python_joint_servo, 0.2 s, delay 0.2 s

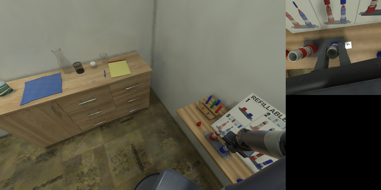R joints 7 30 117 -19 13 -150, 442 -63 84, 32 -11 -94, -33 -94 0, 24. Torso joints 549. Base. Camera 4 199 732, 54 38 -75, 58 -81 0
arm.servo_j([0.121, 0.528, 2.049, -0.325, 0.233, -2.619])
arm.gripper.move(0.024)
torso.move(0.549)
base.move(0.000, 0.000, 0.000)

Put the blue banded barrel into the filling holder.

arm.servo_j([0.122, 0.531, 2.051, -0.331, 0.227, -2.612])
arm.gripper.move(0.040)
